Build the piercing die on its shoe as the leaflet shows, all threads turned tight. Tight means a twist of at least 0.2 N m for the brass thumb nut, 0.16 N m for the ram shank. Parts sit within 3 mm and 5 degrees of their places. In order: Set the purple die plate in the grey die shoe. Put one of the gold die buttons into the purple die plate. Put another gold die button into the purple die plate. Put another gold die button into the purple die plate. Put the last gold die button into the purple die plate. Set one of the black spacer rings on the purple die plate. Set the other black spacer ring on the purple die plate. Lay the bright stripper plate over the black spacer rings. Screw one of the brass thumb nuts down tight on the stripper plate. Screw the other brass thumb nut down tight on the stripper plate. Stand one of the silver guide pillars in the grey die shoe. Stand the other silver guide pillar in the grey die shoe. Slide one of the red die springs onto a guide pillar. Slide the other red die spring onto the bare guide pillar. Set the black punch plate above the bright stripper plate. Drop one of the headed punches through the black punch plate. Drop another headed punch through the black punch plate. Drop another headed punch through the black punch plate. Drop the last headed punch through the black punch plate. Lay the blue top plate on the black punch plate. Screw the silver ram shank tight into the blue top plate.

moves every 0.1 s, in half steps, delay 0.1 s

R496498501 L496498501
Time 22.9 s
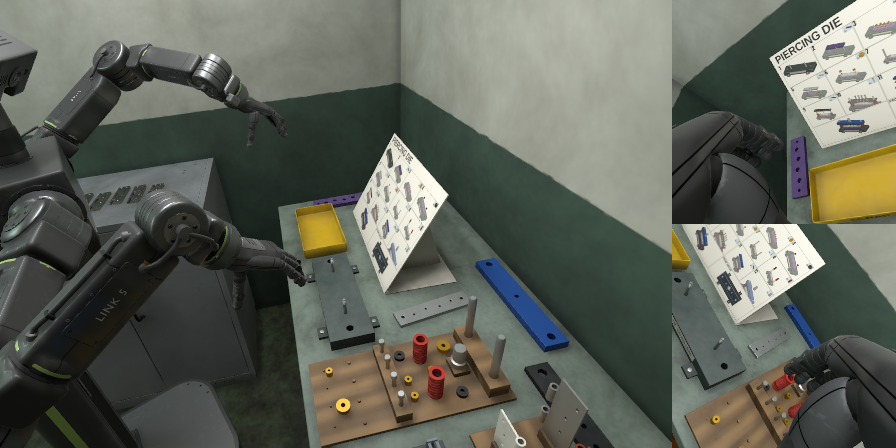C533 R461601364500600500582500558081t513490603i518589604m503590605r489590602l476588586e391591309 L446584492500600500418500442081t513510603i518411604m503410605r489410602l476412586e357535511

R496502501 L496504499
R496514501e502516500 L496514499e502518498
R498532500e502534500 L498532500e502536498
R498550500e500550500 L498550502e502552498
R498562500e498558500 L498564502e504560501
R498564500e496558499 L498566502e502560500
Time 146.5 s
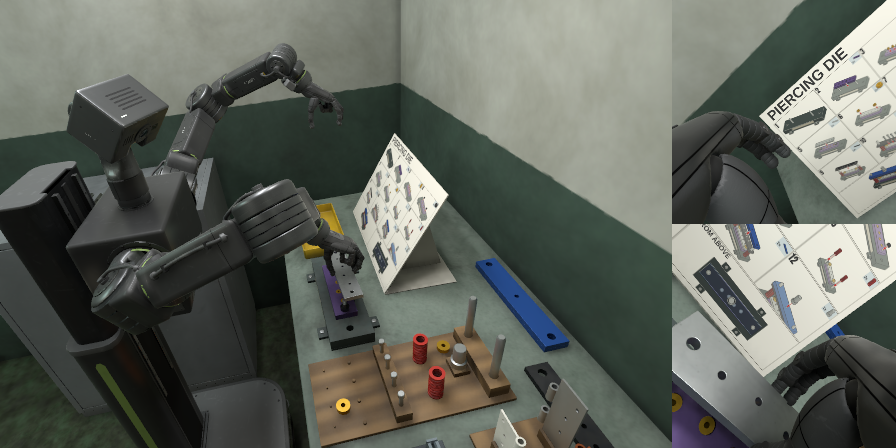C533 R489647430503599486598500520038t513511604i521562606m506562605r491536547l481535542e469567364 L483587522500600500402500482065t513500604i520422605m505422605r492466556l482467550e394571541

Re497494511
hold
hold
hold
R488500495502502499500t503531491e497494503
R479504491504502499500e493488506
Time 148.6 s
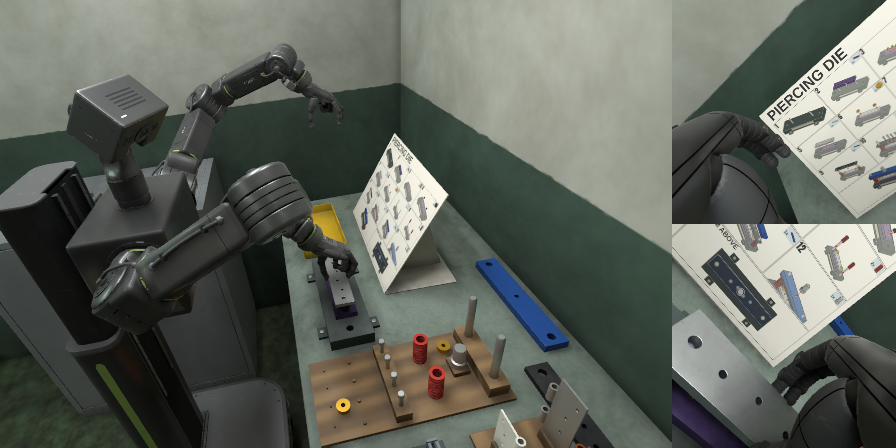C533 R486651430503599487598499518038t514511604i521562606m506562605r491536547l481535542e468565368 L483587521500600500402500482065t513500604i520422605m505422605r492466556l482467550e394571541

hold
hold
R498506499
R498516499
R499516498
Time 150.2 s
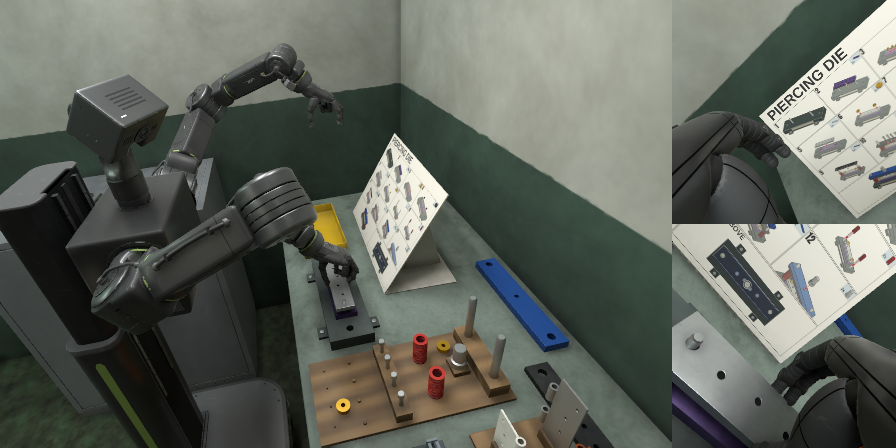C533 R486656430503599487598499518039t514511604i520562606m506562605r491536547l481535542e470568370 L483587521500600500402500482065t513500604i520422605m505422605r492466556l482467550e394571541

R498498499t500499500
Rt500499500i500502500m500502500
Rt500498500i500502500m500502500
Rt500496500i500507500m500505500r500499501l500500501
Rt500494500i500510500m500509500
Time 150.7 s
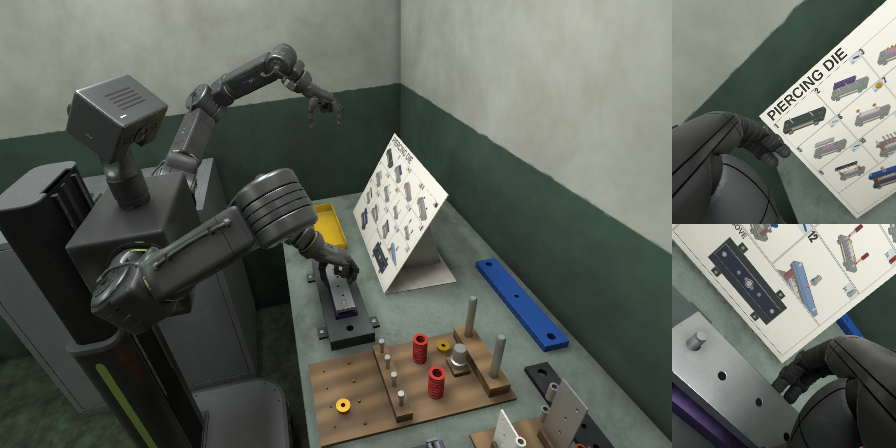C533 R486656430503599487598499518046t513507604i521566606m506566605r491536547l481535543e470568370 L483587521500600500402500482065t513500604i520422605m505422605r492466556l482467550e394571541

R499498498t500497500r500499505l500499503
R499492498m499505500l501498505
R499484498t499501500
Ri499500500r501498503l500500503
R497490497r501499503l500500501
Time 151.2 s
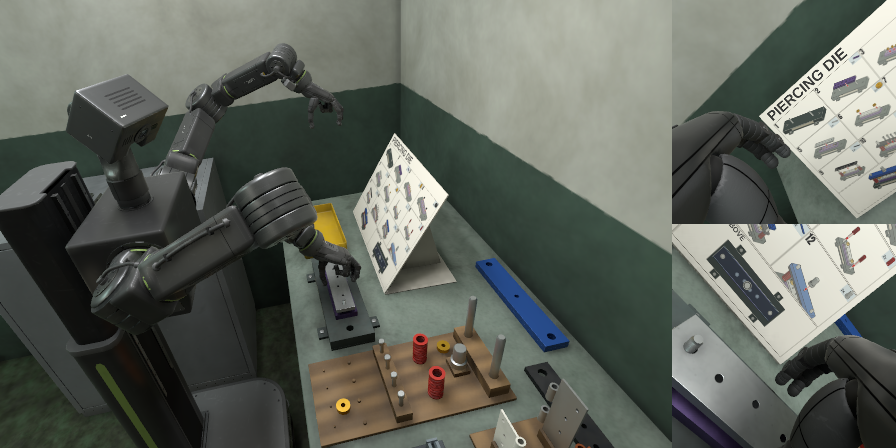C533 R486654430503599487598499518057t513504604i520574606m505573605r491534552l482533548e469567369 L483587521500600500402500482065t513500604i520422605m505422605r492466556l482467550e394571541

Rt500501500l500500501
Rr500501502l501500502
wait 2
R498478494
R498458486500498500500t500503500i500499500m500497500e483474476
R498452463502486501500t500506500i500496500m500495500e477470440
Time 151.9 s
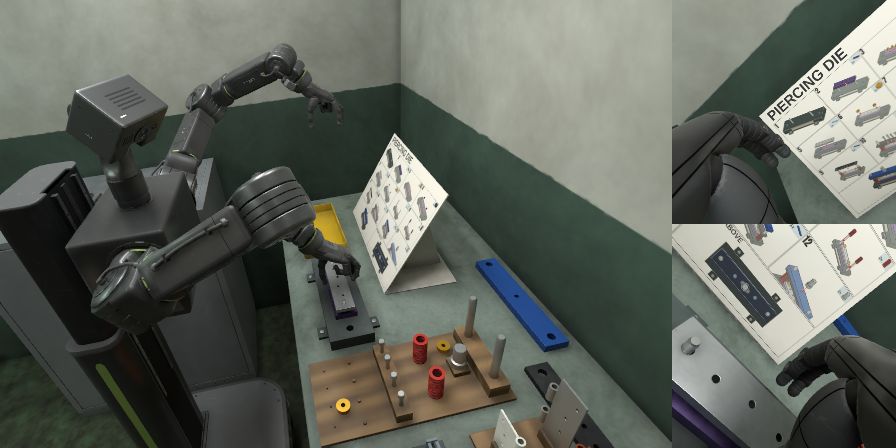C533 R486652430503599487598499518056t513505604i520574606m505573605r492534555l482533550e468565367 L483587521500600500402500482065t513500604i520422605m505422605r492466556l482467550e394571541

R498462440502474501500m500495500
R498480419503462503500t500505500i500496500m500495500
R499492407503456503500t500504500i500496500e477538342
R499500401504452505500t500499500i500499500m500499500e470570324
R498502397504452505500t500507499i500497499m500496499r500500499l500500499e455594317
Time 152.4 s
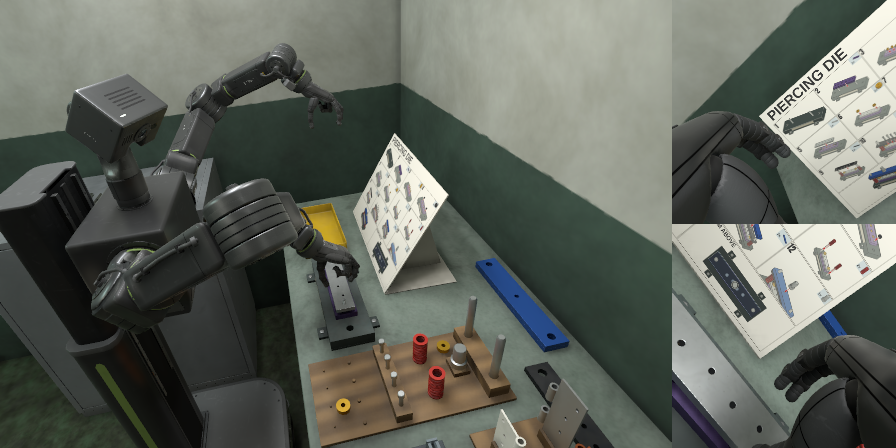C533 R486646416504599490592501539043t513512604i520568606m505566605r492534555l482533550e463567341 L483587521500600500402500482065t513500604i520422605m505422605r492466556l482467550e394571541

R498502397503454503500t500501500i500498500m500499500r500499500l500499500e437600327
R496502397503454503500t500508499i500496499m500496499e419604342
R498502397503454503500t500498500i500499500m500501500e406606362
R499502399503452503500e396602381
R500502396503452503500e395594405
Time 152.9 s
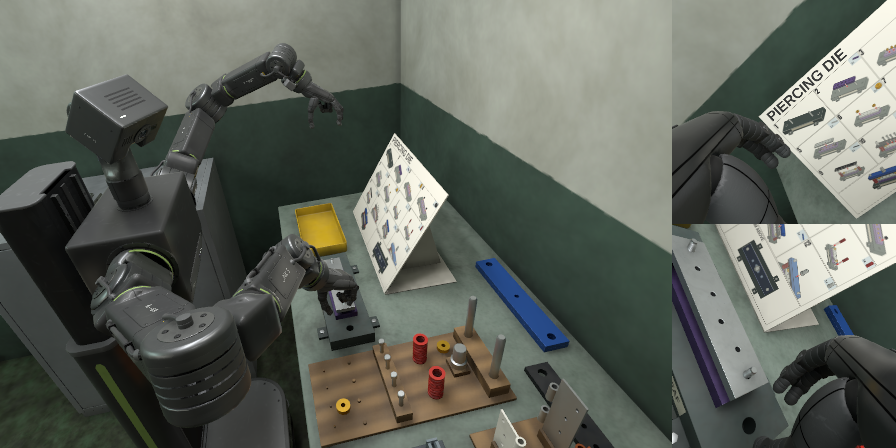C533 R486647395503600494574502567036t513516604i520565605m505564605r492533555l482532550e446588309 L483587521500600500402500482065t513500604i520422605m505422605r492466556l482467550e394571541

R501502398503452503500r500501500
R499502399503452503500
R499502399503452503500
R499502399503452503500
R499502401503452503500
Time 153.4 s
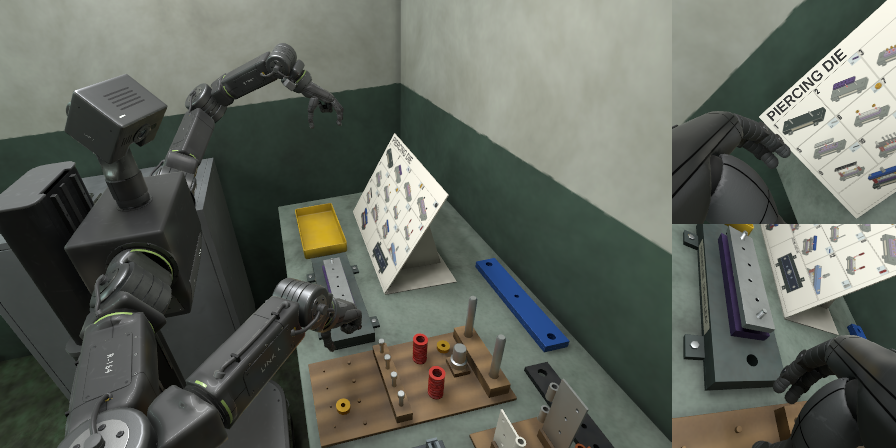C533 R486648375502600497548501588040t513513604i520565605m505565605r492534555l482532550e427602296 L483587521500600500402500482065t513500604i520422605m505422605r492466556l482467550e394571541

R498502403503452503500
R498504409503454503500
R498516432501466502500
R500526454501478502500
R498524478498488501500
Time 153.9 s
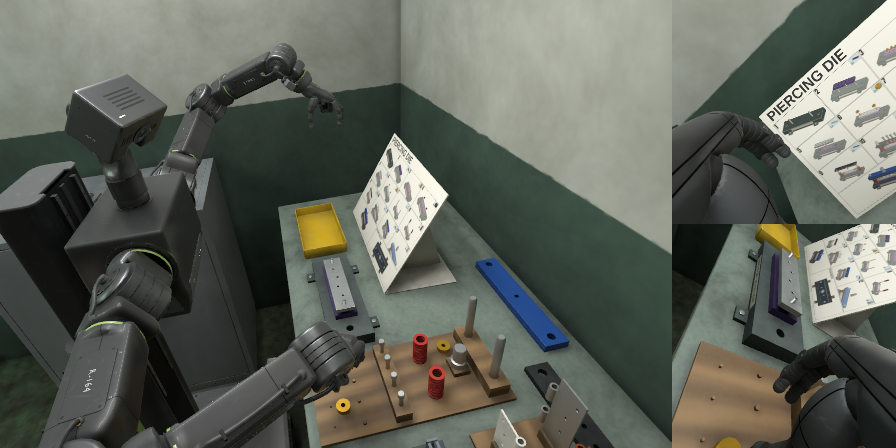C533 R486649357500600501520499598040t513513604i520565605m505565605r492534555l482532550e421606295 L483587521500600500402500482065t513500604i520422605m505422605r492466556l482467550e394571541

hold
hold
R498500501
hold
hold
hold
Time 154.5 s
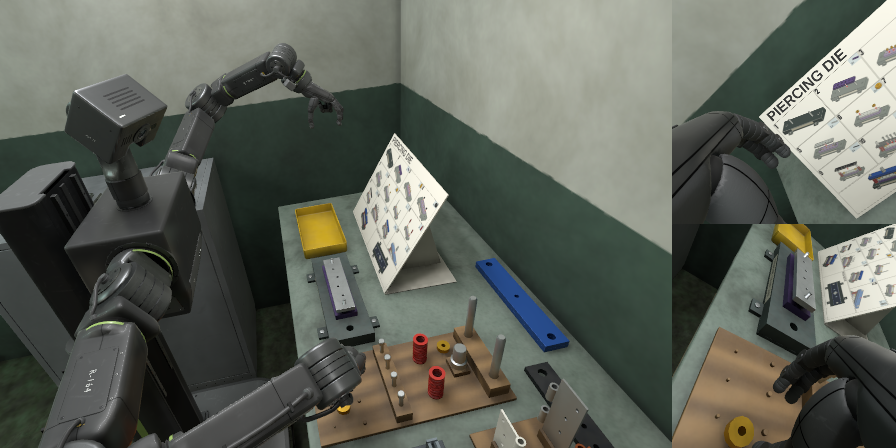C533 R486652355500600500516500599040t513513604i520565605m505565605r492534555l482532550e421606295 L483587521500600500402500482065t513500604i520422605m505422605r492466556l482467550e394571541

R498514501
R498532501
R499554502500502500500
R499564502
R499562502
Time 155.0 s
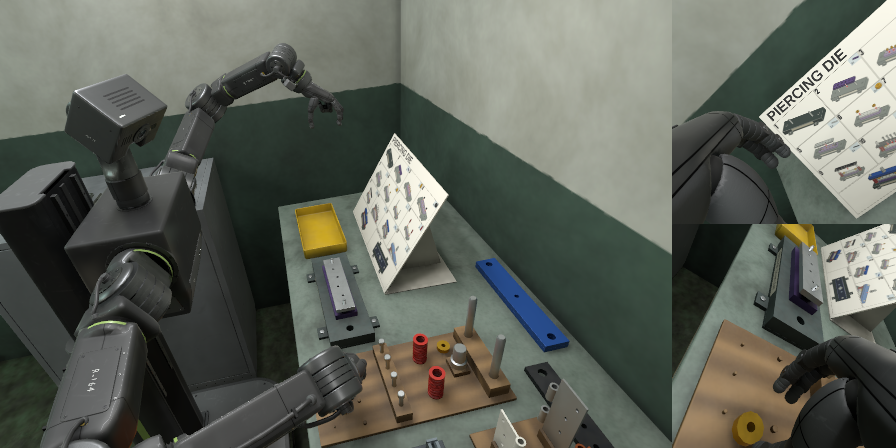C533 R486659355500600500517500599040t513513604i520565605m505565605r492534555l482532550e421606295 L483587521500600500402500482065t513500604i520422605m505422605r492466556l482467550e394571541

R498550501500500500500
R498532501
R498518501t500503500i500498500m500498500
Rt500505500i500495500m500496500
Rm500496500
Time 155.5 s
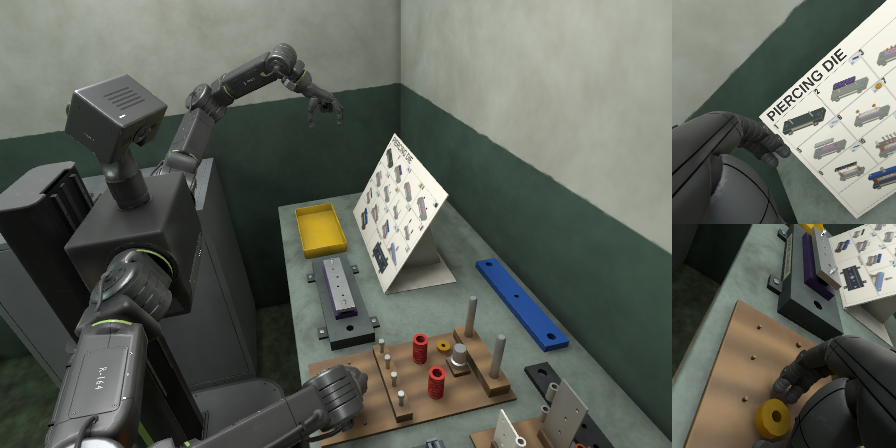C533 R486666355500600500517500599036t513515604i520563605m505564605r492534555l482532550e423607295 L483587521500600500402500482065t513500604i520422605m505422605r492466556l482467550e394571541

R498500501t500504500i500496500m500496500
Rt500503500i500496500m500496500
Rt500503500i500496500m500496500
Rt500503500i500496500m500496500
Rt500503500i500496500m500496500
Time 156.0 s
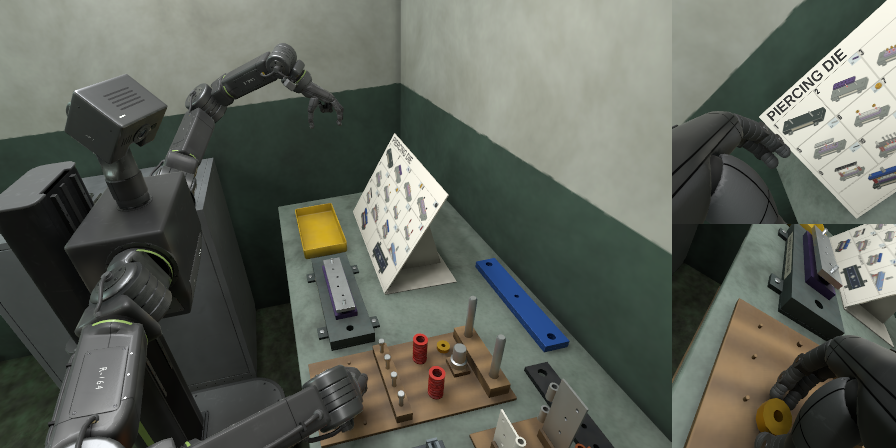C533 R486667355500600500517500599025t513520604i520557605m505557605r492534555l482532550e423607295 L483587521500600500402500482065t513500604i520422605m505422605r492466556l482467550e394571541

Rt500503500i500496500m500496500
Rt500499500i501500500m500496500
Rt500503500i500499500m500499500
Rt501513497i499495498m500496498r500500498l500501499
Rt502520494i499491497m500493496l501500498
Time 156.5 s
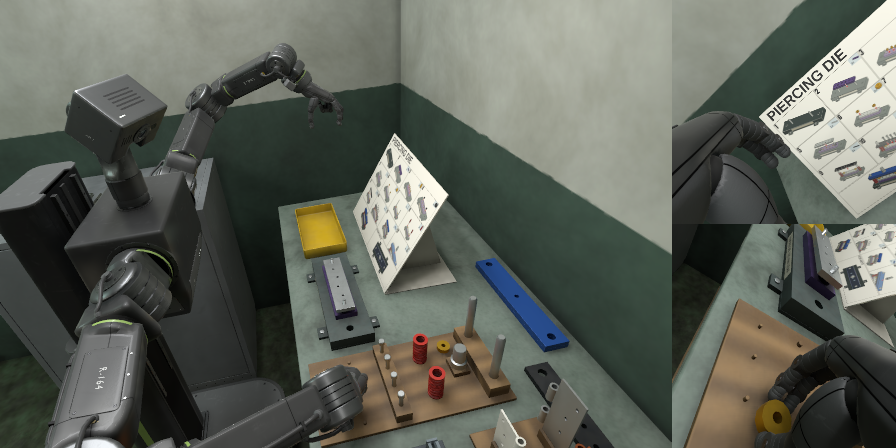C533 R486667355500600500517500599021t513521604i520555605m505555605r492534555l482532550e423607295 L483587521500600500402500482065t513500604i520422605m505422605r492466556l482467550e394571541

Rt501515496i499493498m500494497r500500497
Rt501515496i499492498m500492497l501500498
Rr499500498l500500498
Rt500516495r499500498l500500498
Ri499492498r500500498l500500498
Rt501517495m499491497r500500498
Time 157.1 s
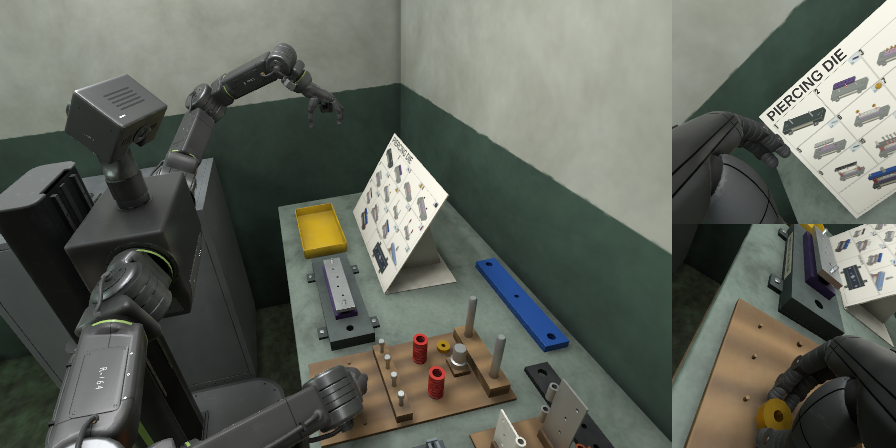C533 R486667355500600500517500599019t513523604i520554605m505555605r491534551l482533546e423607295 L483587521500600500402500482065t513500604i520422605m505422605r492466556l482467550e394571541

Rr500500498l500500498
Ri498491497r500500498
R499496498t501518494r500501498l500501498
R498484501t501519494
R497464505m500490496
